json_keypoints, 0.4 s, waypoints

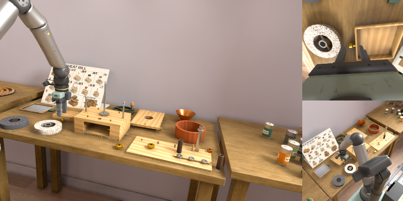R 478 -110 56, 0 0 -100, 100 10 0, 41. Base. Camera -476 -740 499, 94 16 -30, 20 -97 10
{"arm": {"points": [478.4, -110.7, 176.3, 447.9, -113.2, 56.3, 508.4, -107.1, 56.2]}, "base": [0.0, 0.0, 0.000]}

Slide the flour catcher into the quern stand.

{"arm": {"points": [478.8, -111.3, 170.2, 448.6, -113.8, 50.1, 509.1, -107.7, 50.2]}}
